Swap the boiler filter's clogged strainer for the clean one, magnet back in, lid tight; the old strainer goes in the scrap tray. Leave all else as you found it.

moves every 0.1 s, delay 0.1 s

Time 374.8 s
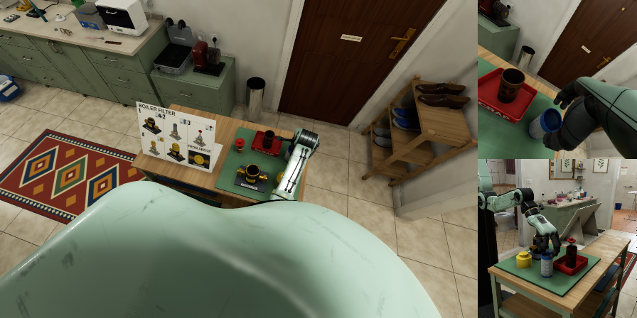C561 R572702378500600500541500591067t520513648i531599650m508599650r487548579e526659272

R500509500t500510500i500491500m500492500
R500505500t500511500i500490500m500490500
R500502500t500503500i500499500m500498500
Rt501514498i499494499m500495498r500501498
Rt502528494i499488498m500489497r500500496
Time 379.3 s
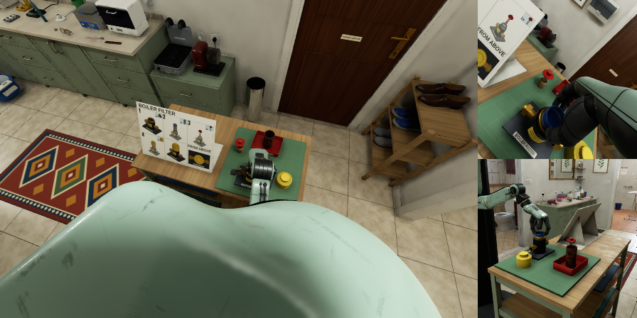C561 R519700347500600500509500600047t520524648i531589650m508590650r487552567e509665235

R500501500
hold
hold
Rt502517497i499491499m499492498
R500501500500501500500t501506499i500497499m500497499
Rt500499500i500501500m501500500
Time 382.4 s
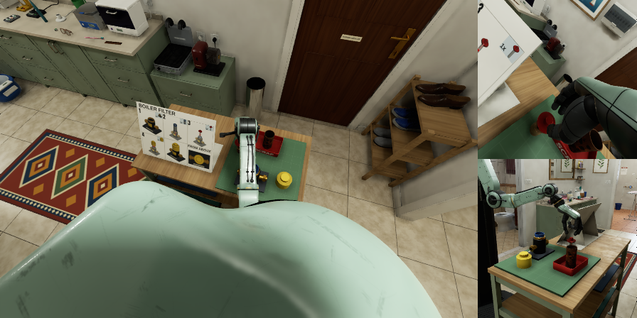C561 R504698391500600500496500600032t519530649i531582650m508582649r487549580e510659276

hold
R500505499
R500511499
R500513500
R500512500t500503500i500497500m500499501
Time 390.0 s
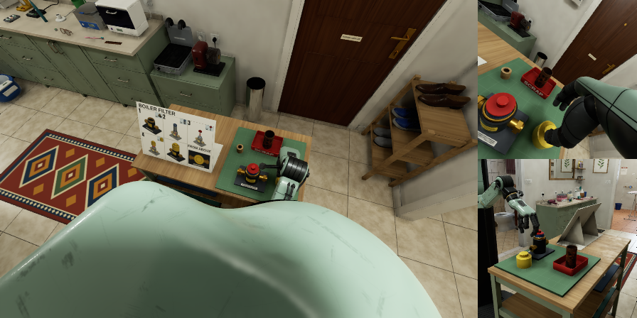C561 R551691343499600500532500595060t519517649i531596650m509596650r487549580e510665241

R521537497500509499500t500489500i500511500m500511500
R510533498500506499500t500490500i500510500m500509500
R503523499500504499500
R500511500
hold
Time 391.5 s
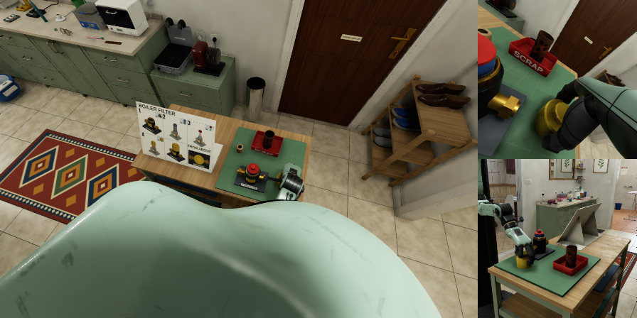C561 R559723342499600500543501590073t519510649i531602650m509601650r487549580e509665238

Rt500498500i500501500m500499500
Rt501512500i499495500m500492499r500500498
Rt502527497i499487499m500486498r500500496
Rt502537494i498482498m499482496
Rt502535494r500500496
R500498500t501531495m500482496r500500497
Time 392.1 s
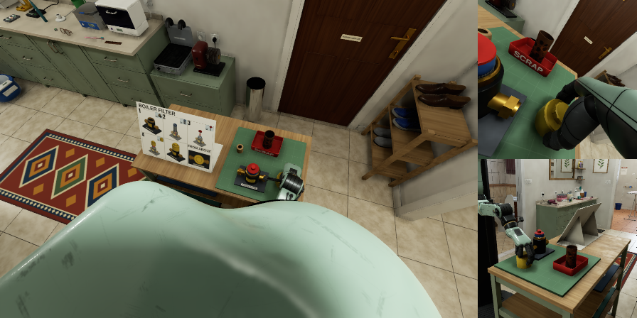C561 R559723342499600500543500590067t520513649i531599650m508599650r487549576e509665238

R500491500500497500500t501527496i499485498m500484497r500500497
R500483500500493500500t501523497i499487499m500486498r500501497
R500473500500489500500t501521498i499489499m500488498r500501497
R500464500500486500500t501520498i499491499m500489498r500501497
R499461501500484500500t500518498i499492499m500490498r500501497
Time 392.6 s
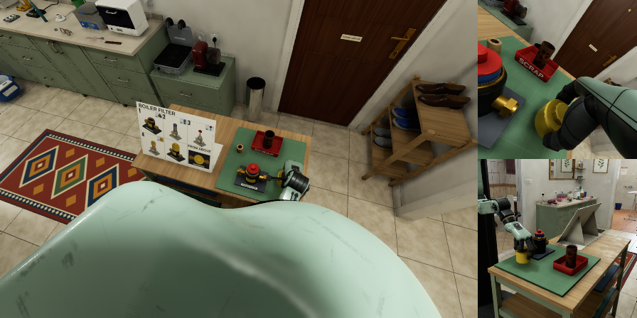C561 R559714342500600500532500595068t520511649i531598650m508599650r487550571e509665239

R498461501500483500500
R495463501500482501500t500517499m500491499r500501498
R492465502499482501500i500493500
R489469502499483500500t500516499
R486472502500483501500
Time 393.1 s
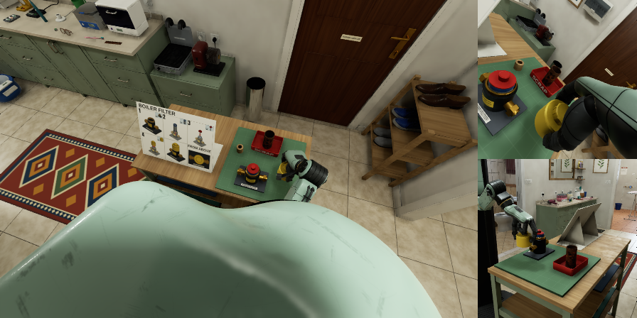C561 R557694343500600500499500600068t519511649i531598650m508599650r487551568e513665245

R481476502500482501500
R476481503499482501500
R470488504499483501500
R465493505500483501500
R460497506500482500500
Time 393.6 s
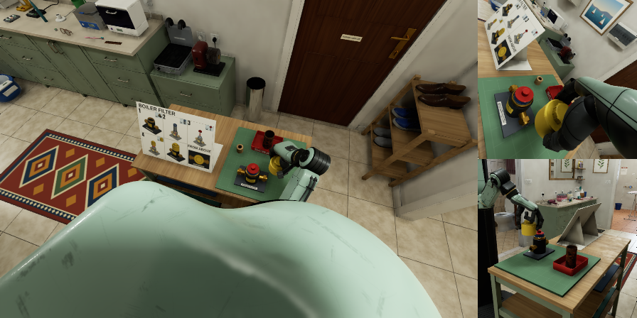C561 R543684344500600500466500594068t519511649i531598650m508599650r487551568e517664251

R458499505500482500500
R460499505500484501500
R464499505500485501500
R473500504500489501500
R482500502500493501500t501515499
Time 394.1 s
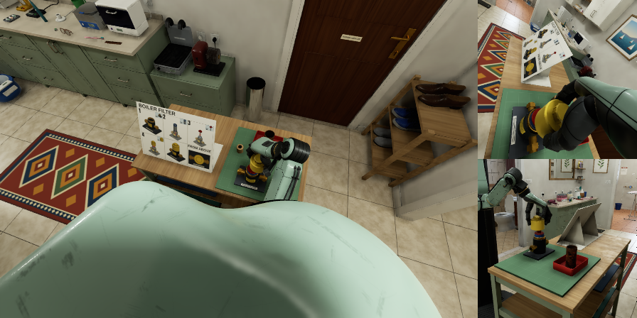C561 R522683347501600500439500579068t519511649i531598650m508599650r487551568e516664254

R491500501500496501500
hold
R500500500500500501500m500492498
hold
hold
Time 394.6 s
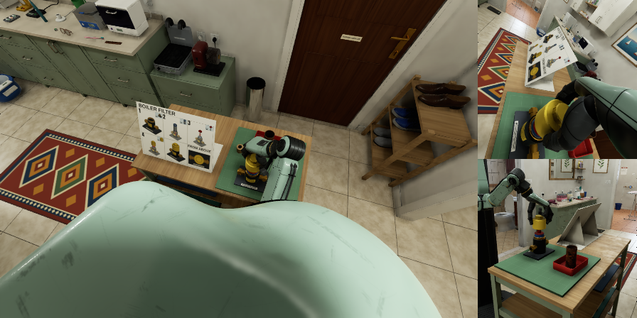C561 R519683347500600500435500576068t519511649i531598650m508599650r487551568e515664255

R500507500500498500500
R500515500500495500500
R500519500500493500500t501517499m500491499
R500519500500493500500
R500517500500493500500
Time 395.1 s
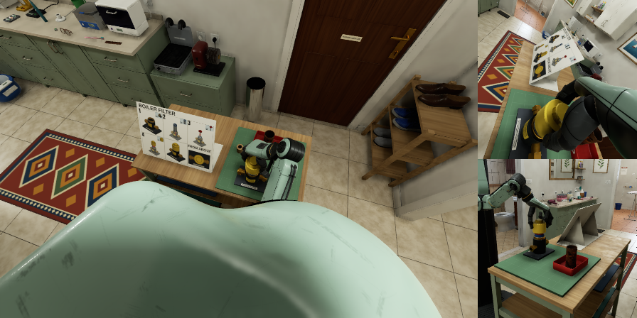C561 R519689347500600500430500572068t519511649i531598650m508599650r487551568e516664255

R500514500500494500500
R500511500
R500508500
hold
hold
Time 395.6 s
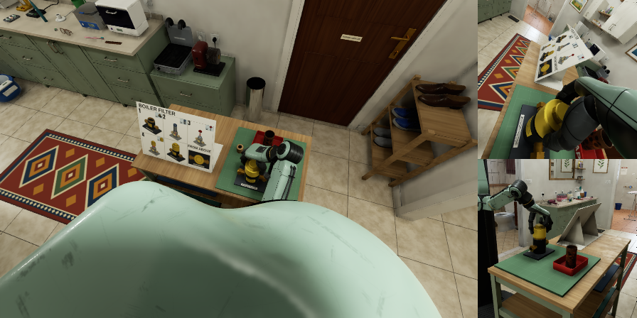C561 R519696348500600500425500566068t519511649i531598650m509599650r487551568e516664255

hold
R500501500500509500500t501516499
R500501500500519500500
R500501499500527500500
R500501499500534500500
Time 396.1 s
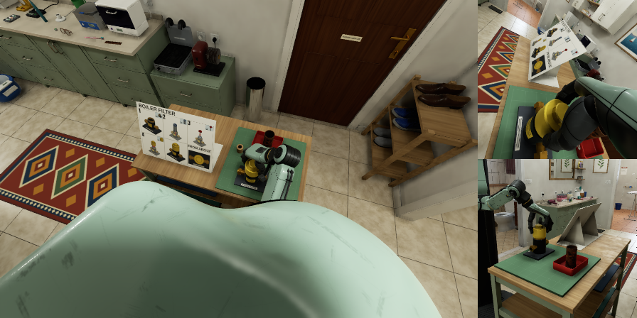C561 R519696348500600500439500579068t520511649i531598650m509599650r487551568e514665251

R500501500500536500500
R500501499500534500500
R500501499500532500500
R500501500500531499500
R500501499500530499500
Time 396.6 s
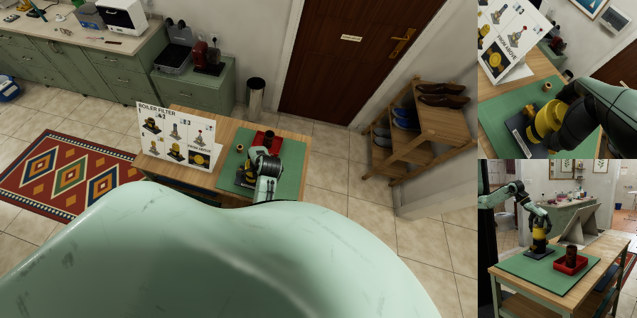C561 R519696348499600499498500600068t519511649i531598650m509599650r487551568e509665238

R500501499501530500500
R500501500500530500500
R499501500500531500500
R499501500500532500500
R500501500499533500500
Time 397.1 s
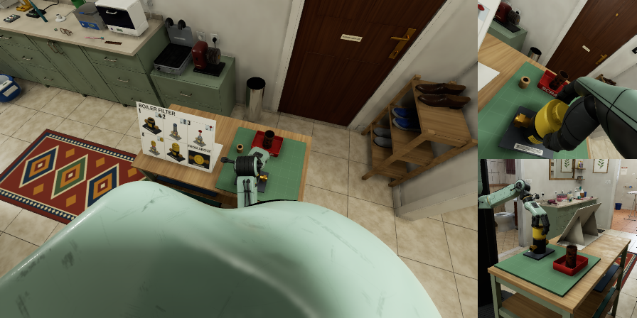C561 R519697348499600501554500584068t519511649i531598650m508599650r487551568e510665237

R500501500499536500500
R499501500499538500500
R499501500499537500500
R499501500499534500500t501508500i499496500m500495499
R499501500499528500500t500501500i500499500m500499500
